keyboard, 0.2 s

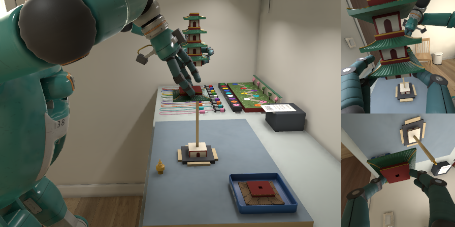R 45 186 676, 51 86 1, 15 -11 98, 54, tips 0 -34 146, 12 30 148, -12 43 147. L 68 171 922, 2 4 -100, -98 21 -1, 56, tips 0 29 145, 12 -58 147, -12 -29 148. Base. Camera 464, -1 36 93, 100 3 0

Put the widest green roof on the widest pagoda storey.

R> d13 r29 w31 x15 L> x15
